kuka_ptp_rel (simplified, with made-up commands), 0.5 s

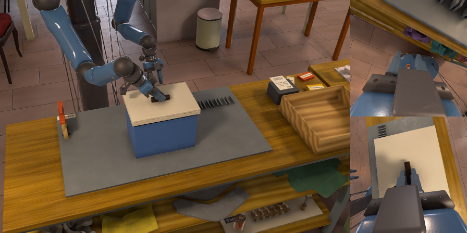R joints -11 41 87 36 -104 -47, 649 23 254, 17 62 -77, 96 -26 0, 16. L joints 0 -39 142 0 -80 0, 287 215 32, 39 0 -92, 0 -100 0, 40. Torso joints 645. Base. Camera 1709 -607 1200, -63 42 -65, 54 84 2

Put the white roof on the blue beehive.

R: PTP_REL {A1 -0.10, A2 -1.41, A3 -0.06, A4 -0.41, A5 1.56, A6 -1.19}
R: GRIP(0.0)
